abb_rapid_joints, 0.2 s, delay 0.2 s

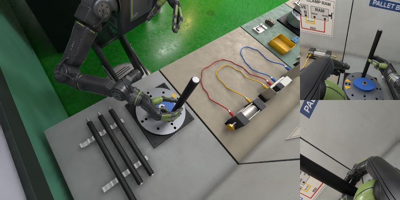R joints 14 55 -8 111 -134 18 -75, 568 -287 215, 57 82 4, 82 -57 -3, 19, tips 15 30 124, 23 64 125, 6 65 125, -10 43 56, -22 42 51. L joints 110 12 -70 137 58 -96 149, 307 -106 316, 21 -73 -65, -98 -17 -12, 96, tips 15 12 123, 21 -106 124, 4 -106 125, -13 -107 122, -28 -104 102. Torso joints 381. Base. Camera 609 -559 721, -23 38 -90, 73 68 10
T_ROB_R: MoveAbsJ [14.1,55.0,-8.1,110.7,-133.6,18.4,-74.6], vmax, fine, tool0;
T_ROB_R: g_MoveTo 19.2;
T_ROB_R: Set_thumb [14.7,30.4,123.8];
T_ROB_R: Set_index [23.5,64.2,125.1];
T_ROB_R: Set_middle [6.1,64.9,124.8];
T_ROB_R: Set_ring [-10.3,43.2,55.6];
T_ROB_R: Set_little [-21.9,41.6,50.8];
T_ROB_L: MoveAbsJ [110.4,12.3,-69.8,137.3,58.0,-96.3,148.9], vmax, fine, tool0;
T_ROB_L: g_MoveTo 96.0;
T_ROB_L: Set_thumb [15.0,12.0,123.1];
T_ROB_L: Set_index [21.1,-105.7,124.2];
T_ROB_L: Set_middle [4.0,-106.2,125.3];
T_ROB_L: Set_ring [-12.6,-106.9,121.5];
T_ROB_L: Set_little [-28.1,-104.4,102.2];
Set_torso [380.7];
Set_base [0.0,0.0,0.0];

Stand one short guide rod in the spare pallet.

T_ROB_R: MoveAbsJ [14.0,55.2,-8.1,110.6,-133.4,18.2,-74.6], vmax, fine, tool0;
T_ROB_R: g_MoveTo 26.5;
T_ROB_R: Set_thumb [14.8,25.9,124.2];
T_ROB_R: Set_index [23.8,68.8,125.4];
T_ROB_R: Set_middle [6.4,69.5,125.1];
T_ROB_R: Set_ring [-10.5,43.5,55.4];
T_ROB_R: Set_little [-21.4,41.5,50.8];
Set_base [0.1,0.1,0.0];
